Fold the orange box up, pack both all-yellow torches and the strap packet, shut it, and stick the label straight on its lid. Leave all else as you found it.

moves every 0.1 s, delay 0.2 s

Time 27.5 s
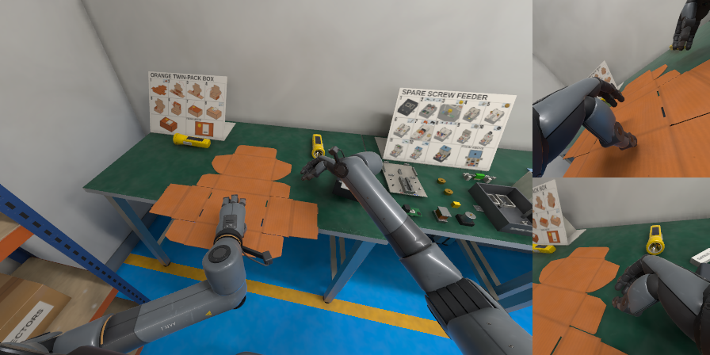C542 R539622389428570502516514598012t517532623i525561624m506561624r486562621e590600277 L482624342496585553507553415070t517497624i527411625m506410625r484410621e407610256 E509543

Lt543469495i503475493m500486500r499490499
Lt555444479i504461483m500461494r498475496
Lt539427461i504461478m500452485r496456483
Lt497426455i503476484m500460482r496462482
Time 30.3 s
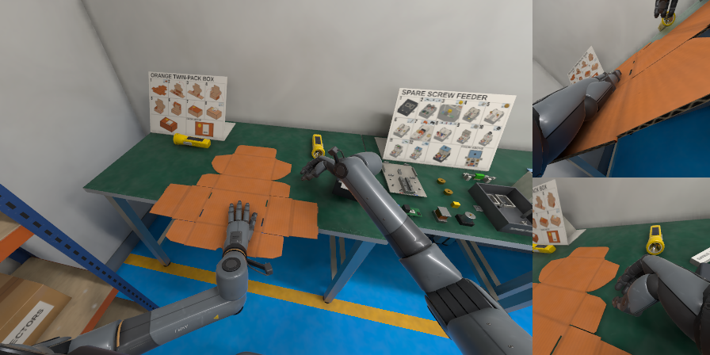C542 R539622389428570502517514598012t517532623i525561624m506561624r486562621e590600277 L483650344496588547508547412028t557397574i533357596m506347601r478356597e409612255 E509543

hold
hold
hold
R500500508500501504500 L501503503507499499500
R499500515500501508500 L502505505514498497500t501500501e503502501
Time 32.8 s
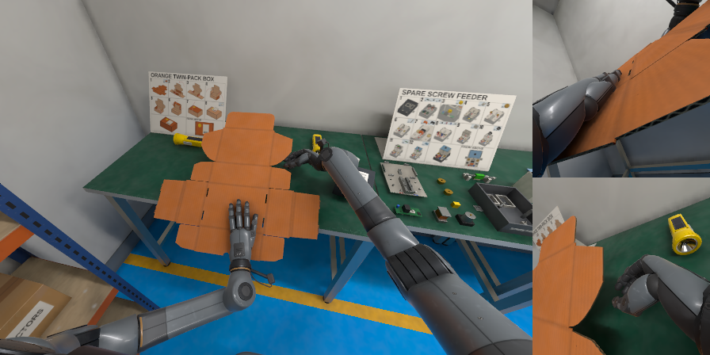C542 R518620406411546505516521596013t517532623i525561624m506561624r486562621e572593291 L485653352502554584516583447028t557397573i533357596m506347601r478356597e416615260 E509543

R472496503e490494506 L500501500498500500500t500500501
R483499504 L499500497492500502500t501500501
R495502505 L497498495485501504500i500500501
R500502505500501501500 L497496493482501504500t501500500i500499500
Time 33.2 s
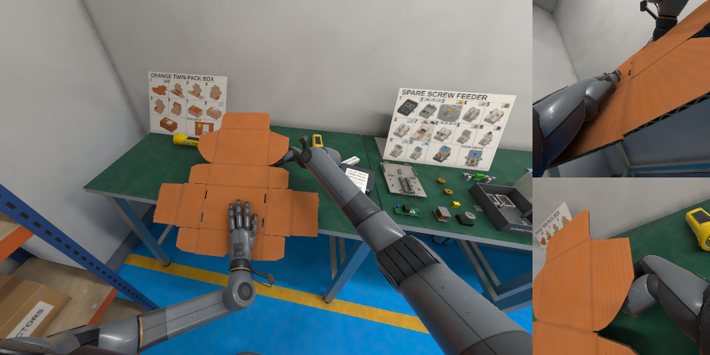C542 R508618408411545505516521597013t517532623i525561624m506561624r486562621e568590294 L485653352502556583516582445029t557397574i533357596m506347601r478355597e415615259 E509543

R501503506 L498495492481501504500t502501500i500501501
R501503506t500499501 L498495493481501504500t500500499i500502502m500502502e494496494
R501503506500500501500 L499496494481501504500t499499500i500501502m500502503r500501501e496497498
R501503506 L499497494481501503500i500502503m500503504e499499499
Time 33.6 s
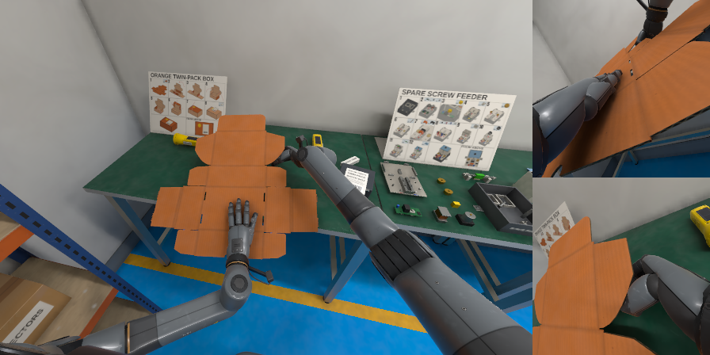C542 R508620410411545506517521596013t516532623i525561624m506561624r486562621e566587296 L484651348499575566512566426031t559397574i534355594m506345599r478355596e411613254 E509543

R501503506500500501500t501500500 L500498494482501503500e501501501
R500503507 L500503495484501502500
R500503506 L500507496487501501500t501500500m500505506r500502502
R500501504t502501500 L500509497t501500500i499504505m500506508
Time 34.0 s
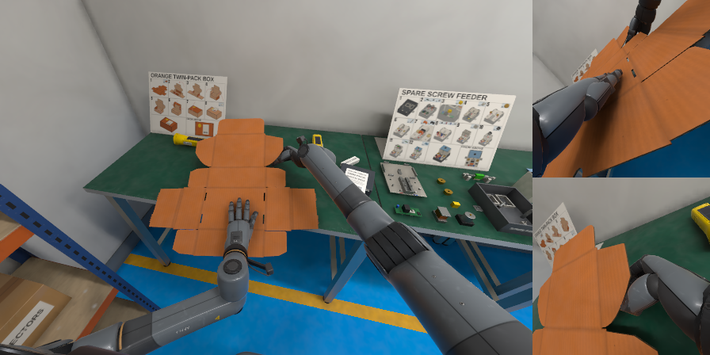C542 R508621413410543506516521596013t516531624i525561624m506561624r486562621e562584298 L483649344496589545509546411032t558397574i534354593m506343597r478355596e410613254 E509543

Lt499500500m500507509
Li499506506r500504504
Lt499500500i499506507m500508509
L500508499495500500500i499507508m500508510
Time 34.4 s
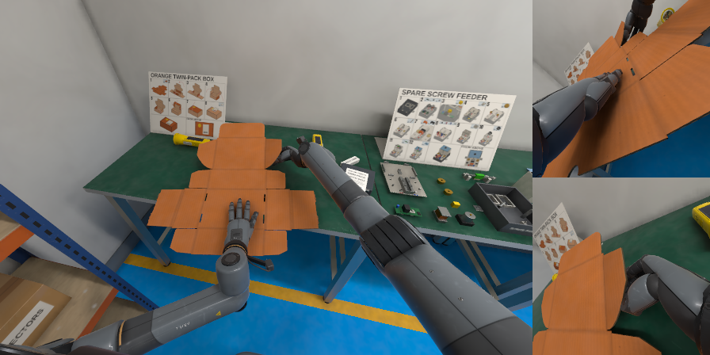C542 R508622413410543506516521597012t517532624i525561624m506561624r486562621e561582299 L483649344496590543509543410032t558397574i534354592m506343596r478354594e411613254 E509543

Li499507507m500508509r500504504
R500500501 Li499507508m500509510
Lr500504505
L500508498i499507507m500510510
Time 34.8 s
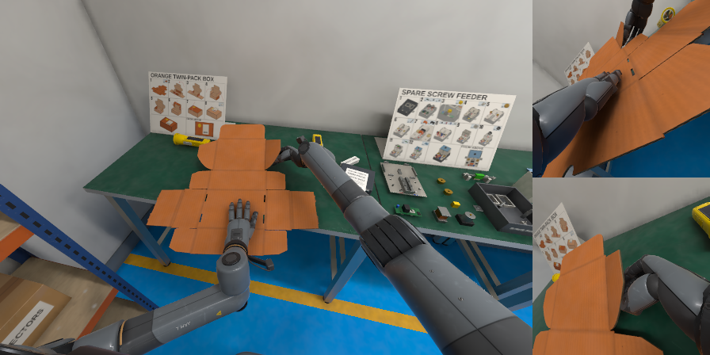C542 R508622413410543506516521596012t517533624i525561624m506561624r486562621e561582299 L483649344496591542509543410031t558397574i534355593m506344598r478355595e411613254 E509543

R499495499t502499500 Li499507508m500511511
R499483493500498499500 Li499508508m500512511r500504505
R498473487500496497500 Li499506507m500511511
R497470483501493494500t502498500 L500510498i499508508
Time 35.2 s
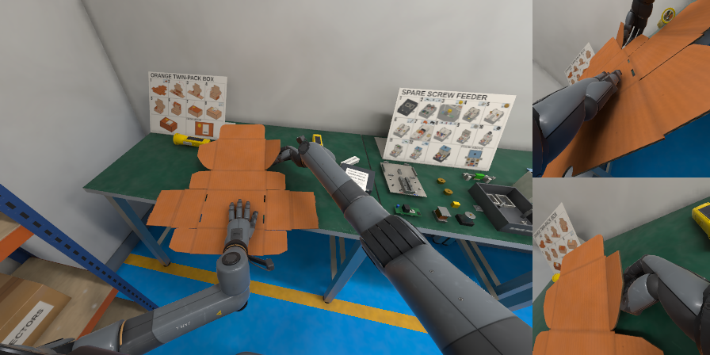C542 R508620413410543506516521597012t517533624i525561624m506561624r486562621e564585297 L484649344496590543509543410030t558397574i533356595m506345599r478356597e411613254 E509543

R497472482501490493500 Li499508508m500511511
R496475480501489493500 Li499508509r500503503
R496477478502488492500 Li499507508m500511512
R496480476503485491500 Lm500511512
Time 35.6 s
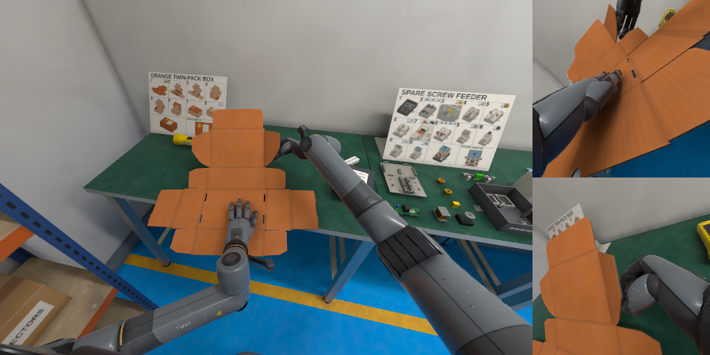C542 R507606404415552495504517598012t517533623i525561624m506561624r486562621e572586295 L484649344496590543509543410029t558397574i533357595m506346599r478356598e411613254 E509543

R496482476505481490500 Li499508509m500511512r500502503
R496486475506479490500t501497501 Lm500511511
R496490474507478489500t501497501
R497493474508478489500
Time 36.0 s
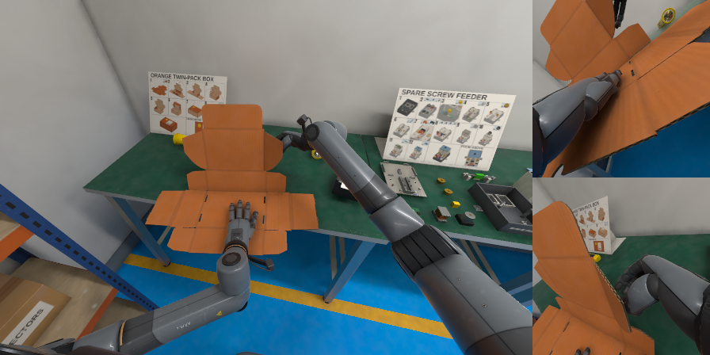C542 R506599392427565478480511597012t518533623i525561624m506561624r486562621e577583296 L484649344496591542509543410027t558397574i533359598m506349603r478356598e411613254 E509543

R496495474509479490500 Lm500508508r500501500
R496499473509479490500e509494500 Li499505505r500500499
R496502472509479490500t500498500 Lr500499499
R495507470510480489500 Li499505504m500507507r500501501
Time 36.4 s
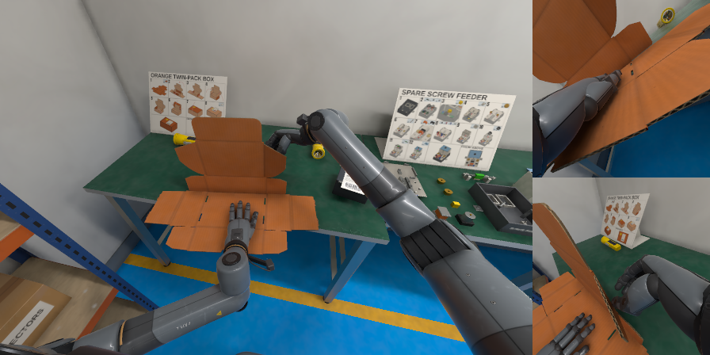C542 R505597380448579468451503587013t518532624i525561624m506561624r486562621e581581296 L484649344496591542509542410027t558397574i533359599m506349603r478357598e411613254 E509543

R494512470510481490500t499498500 Li499504504r500501501
R494516472510482490500t499498501 Lm500507507r500499499
R494519474510485491500t499498501 Lr500500499
R494522475509489493500t499499501 Li499504504m500507507
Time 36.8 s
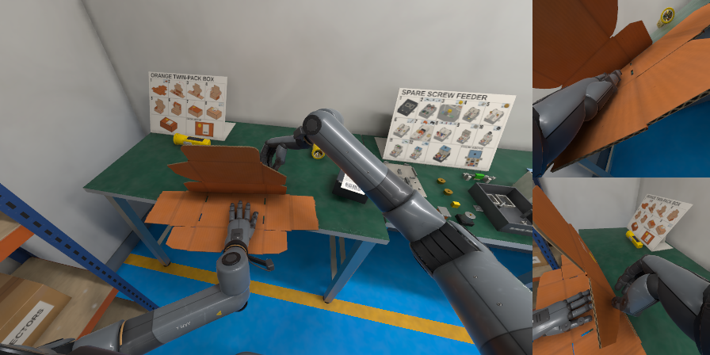C542 R503602366471591470428500570014t517531623i525561624m506561624r486562621e584582294 L484649344496591542509542410027t558397574i533358598m506348603r478356597e411613255 E509543

R495525478507492494500 Li499504504m500507507
R496525482506494495500 Li499503504r500500501
R496522486505495497500 Lm500507507r500501502
R497519490504496497500t500501499 Lr500500501
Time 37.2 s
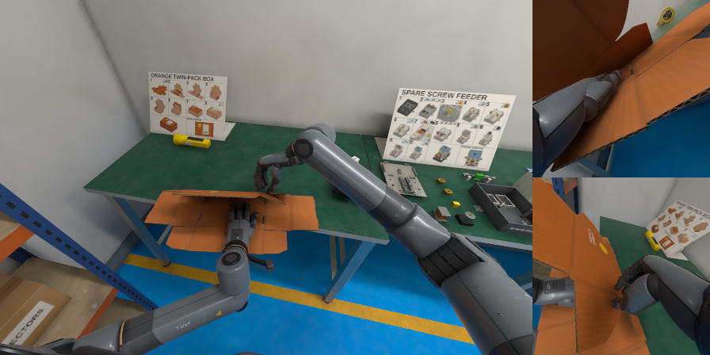C542 R502610358482596477420500560015t516530624i525561624m506561624r486562621e587587290 L484649344496591542509542410028t558397574i533358597m506348602r478356596e411613255 E509543

R499511497 Lm500507507r500500499
R502493507496502502500t501502499 Li499505505m500506507r500501500
R504478517492506505500i500501501 Lr500501500
R505472523492508506500 Li499504504
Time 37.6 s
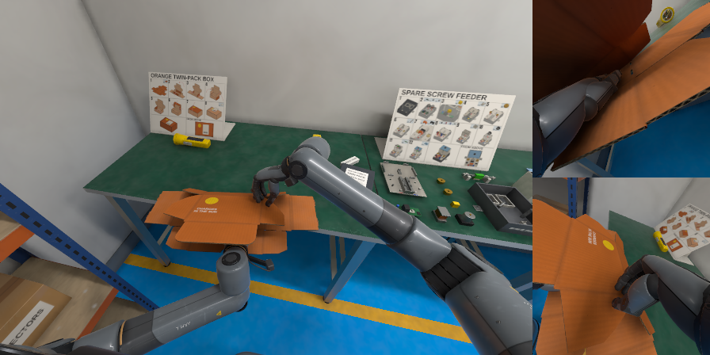C542 R501616354486597481417499556014t516531624i525561624m506561624r486562621e588588289 L484650344496591542509542410028t558397574i533358597m506347602r478355597e411613255 E509543

R505473526492509506500 Li500503503r500501501
R505476528490512508500 Lm500507507r500501502
R506480531489516509500
R506486532488519510500t501501501
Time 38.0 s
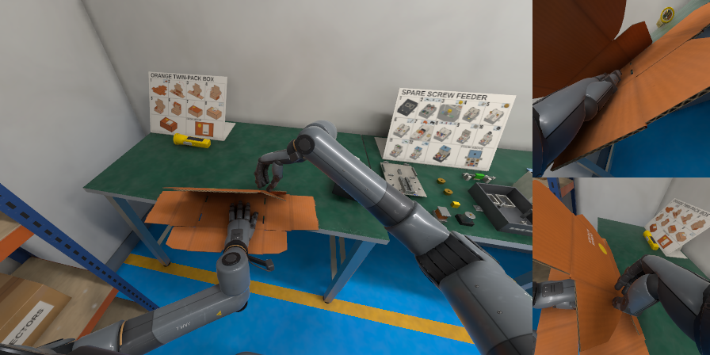C542 R503602365472591470427500569013t517532623i525562625m506561624r486562621e584583294 L484650344496591542509542410028t558397574i533358597m506347602r478356596e411613254 E509543

R506490534488521511500 Lm500506506r500501501
R506495534489522512500
R505500533490523512500
R505504531490523511500t500499500
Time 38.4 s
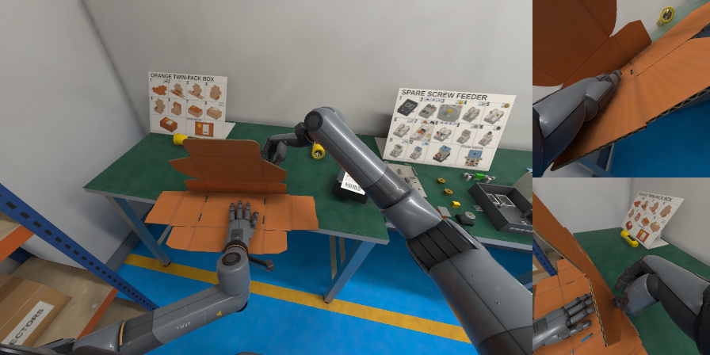C542 R505597378451580466447504585012t517533624i525562625m506561624r486562621e580581296 L484650344496591542509542410028t558397574i533358597m506347602r478356597e411613254 E509543

R504507530491524511500 Li499503503
R504511530492524511500
R503512525493520510500
R501508514496511505500
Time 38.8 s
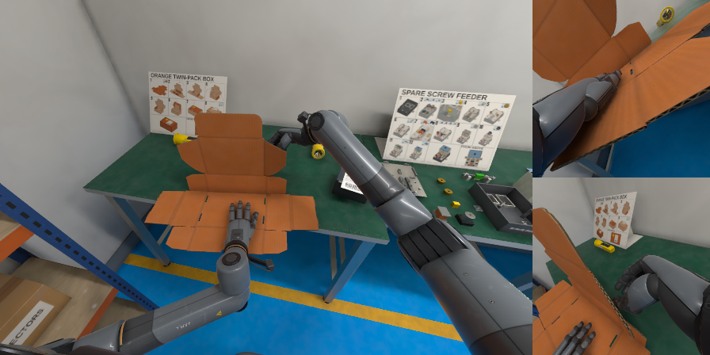C542 R506598391428565476478511597013t517532624i525562625m506561624r486562621e577583296 L484650344496591542509542410028t558397574i533357596m506347601r478356597e411613254 E509543

R500503504
R500501500501501500500
Lr500501502
R500501501
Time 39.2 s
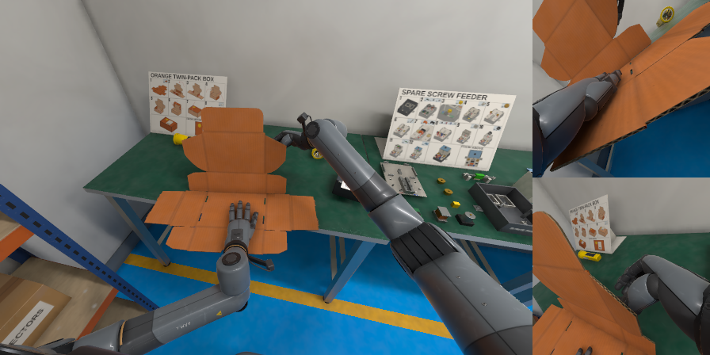C542 R506600396421559484491515598013t517532624i525562625m506561624r486562621e576584296 L484650344496591542509542410028t558397574i533357596m506347601r478356596e411613254 E509543

R506502500501498498500t500497499i500503499m500504500r500503500
R521505497502495495500t500491499i501509499m500509500r499509500 Lr500503503
R535508494504492492500t500487500i501513500m500513501r499510500e520494497 Li499503504r501504504
R541510493504491491500m500510500r499510500 Lr500503503
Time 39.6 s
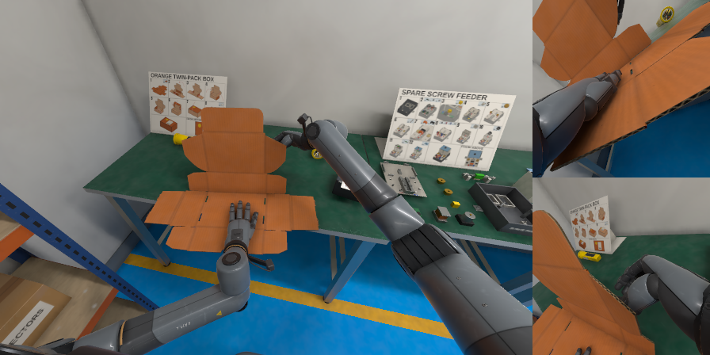C542 R510601396424562483489514598019t517529623i525565624m506565624r486565621e578584295 L484650344496591542509542410028t558397574i533357596m506347601r478355597e411613254 E509543

R539510493504490490500 Lr500501500
R534511493505489490500 Lr500501501
R528513494506489490500t500498500i500501500m500501500r500502500
R520517493507489489500t500493500i501507500m500507500r499507500
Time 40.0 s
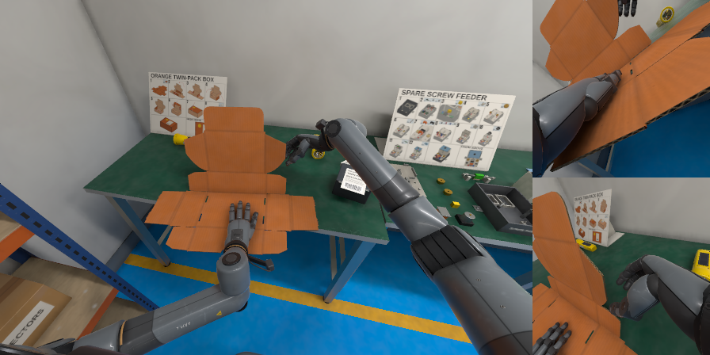C542 R527606392437574477476509597039t517519624i526575625m506575624r485575621e586582293 L484650344496591542509542410028t558397574i533357597m506347601r478356596e411613254 E509543

R513520493508488488500t500488500i501512500m500512500r499512500
R506522493508488488500t500489500i501511500m500511500
R503523493509488488500
R501523493509488488500
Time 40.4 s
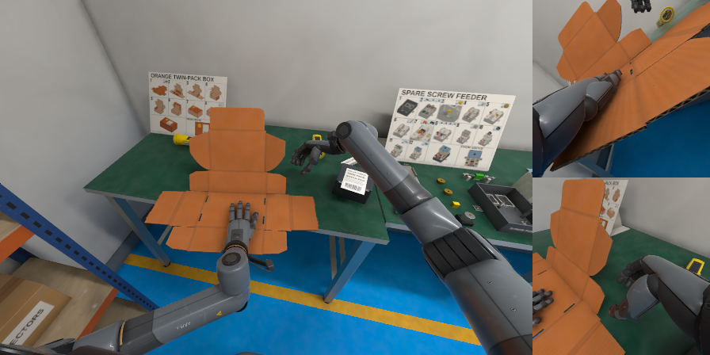C542 R534613389452585477462504592056t517511624i527583625m506583624r484584621e588583292 L484650344496591542509542410028t558397574i533357597m506347601r478355597e411613254 E509543

R498521493507489490500
R493518493505492492500 Lr500502502
R488515493504495495500 Li499503503
R484512494502498497500
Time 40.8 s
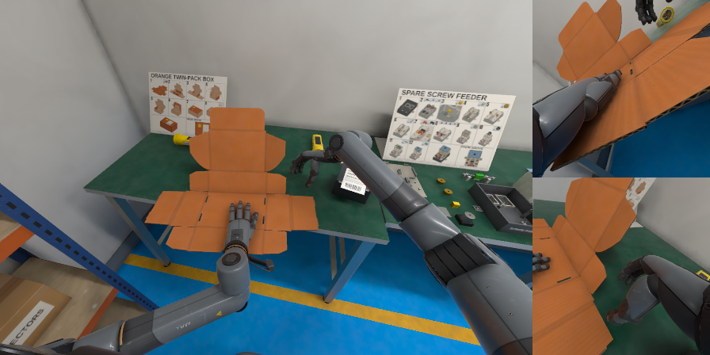C542 R535623386470594481447500585064t517506624i527587625m506587624r484587621e589585290 L484650344496591542509542410028t558397574i533357597m506347601r478355597e411613254 E509543

R481509494
R479509494
R483507492500499500500
R492500484501499500500
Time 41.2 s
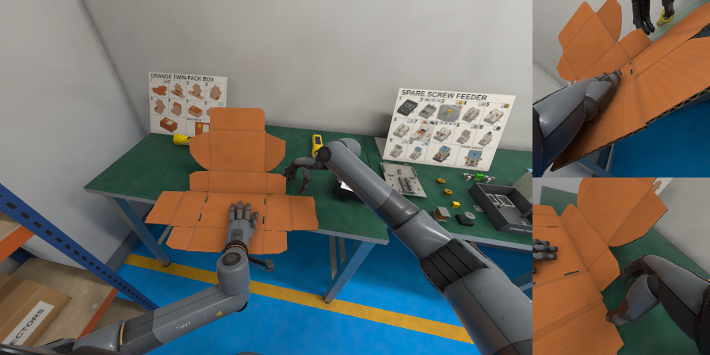C542 R527628382475595483445500583065t517506624i527587625m506587624r484587621e587588289 L484650344496591542509542410028t558397574i533357596m506347601r478356597e411613254 E509543

R499496477503498498500
R499497474506495495500 Lr500502503
R494499475508492493500
R488500477510491492500
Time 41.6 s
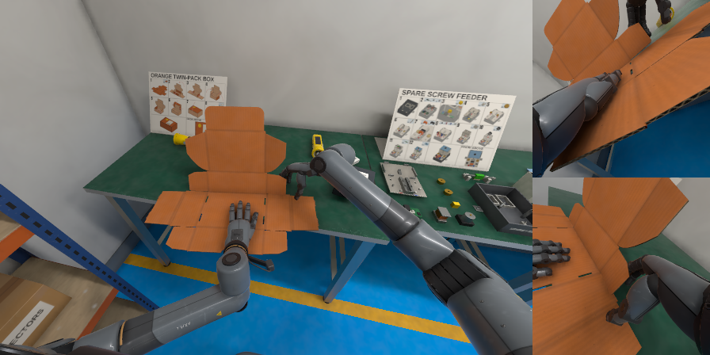C542 R524628373479597487441498581065t517506624i527588625m506587624r484587621e592592283 L483650344496591542509542410028t558397574i533357596m506347601r478356597e411613255 E509543

R483500479510491492500i500499500e508502492 Lr500501502
R479500481509491493500 Lr500502502
R477500485508492494500 Lr500503504
R475501489506492496500 Lr501506506
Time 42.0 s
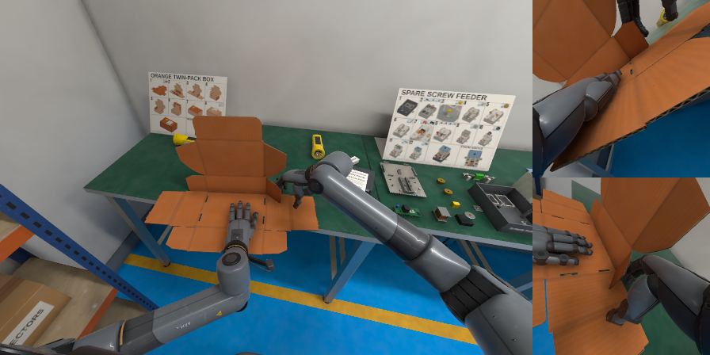C542 R518627364491600500431494572065t517506624i527587625m506587624r484587621e596594279 L484650344496591542509542410028t558397574i533357596m506347601r478356597e411613254 E509543

R474502493505493496500 Lr500501501
R474501497505494496500 Lr500504503
R473501500505494497500 Lr500502501
R474503505505495498500 Lr500501501
